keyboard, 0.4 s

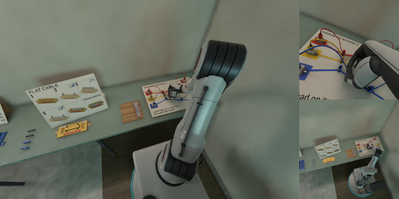R 174 742 617, -22 98 -1, -11 -1 99, 0, tips 24 58 156, 26 74 158, 9 62 106, -14 57 94, -30 56 85. Base. Camera 1580, 0 78 62, 100 0 0

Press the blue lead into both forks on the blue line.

> a2 f3 s7 i1 q5 l8 thumb 2 3 -5 index 1 -6 -4 middle 0 -1 -5 ring 0 0 -5 little 1 0 -4
